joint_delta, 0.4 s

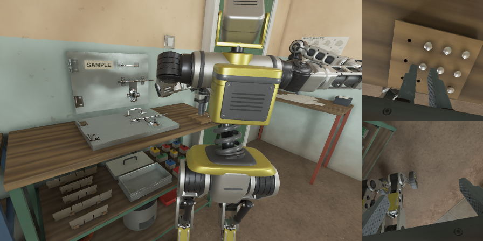R joints 120 89 -96 126 -75 109 -140, 292 -362 255, 0 0 -100, 0 -100 0, 110. L joints 63 10 -67 76 60 -99 96, 487 26 54, 0 0 -100, 63 -78 0, 18. Torso joints 382. Base. Camera -603 198 415, 93 -4 -36, -2 -100 6

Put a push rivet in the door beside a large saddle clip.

L497504484498504517502500 B500500500
